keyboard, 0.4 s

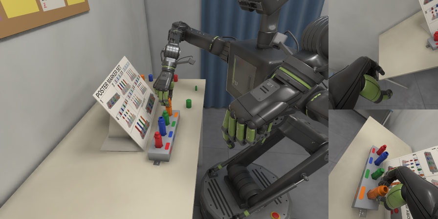R -25 488 838, 0 100 0, -45 0 -89, 20, tips 15 27 124, 24 63 125, 6 61 125, -10 43 56, -22 42 51. L 140 298 333, 0 100 0, 99 0 12, 27, tips 15 -17 125, 15 -75 125, 6 -44 74, -10 -41 66, -21 -39 59. Base. Camera 599, -4 53 85, 100 8 0

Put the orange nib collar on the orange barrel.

R> w1 e36 x15
